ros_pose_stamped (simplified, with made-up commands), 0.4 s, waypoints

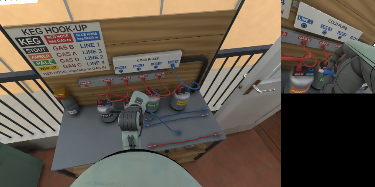R 524 -13 339, 33 6 -94, 85 -45 27, 5, tips 22 39 128, 26 71 130, 8 54 75, -14 51 67. Base. Camera 106 -7 953, 63 -5 -78, -9 -100 0
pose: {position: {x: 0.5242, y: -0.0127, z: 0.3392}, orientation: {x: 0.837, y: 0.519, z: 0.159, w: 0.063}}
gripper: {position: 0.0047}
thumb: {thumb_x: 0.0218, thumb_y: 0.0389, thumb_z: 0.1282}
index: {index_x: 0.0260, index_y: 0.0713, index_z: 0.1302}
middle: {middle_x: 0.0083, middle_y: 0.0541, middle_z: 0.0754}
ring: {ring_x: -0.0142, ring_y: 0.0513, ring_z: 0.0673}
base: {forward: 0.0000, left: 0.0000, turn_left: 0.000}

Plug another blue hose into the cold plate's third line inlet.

pose: {position: {x: 0.5542, y: 0.0153, z: 0.4348}, orientation: {x: 0.897, y: 0.372, z: 0.144, w: 0.192}}
gripper: {position: 0.0000}
thumb: {thumb_x: 0.0242, thumb_y: 0.0508, thumb_z: 0.1229}
index: {index_x: 0.0270, index_y: 0.0603, index_z: 0.1244}
middle: {middle_x: 0.0083, middle_y: 0.0534, middle_z: 0.0754}
ring: {ring_x: -0.0142, ring_y: 0.0514, ring_z: 0.0672}
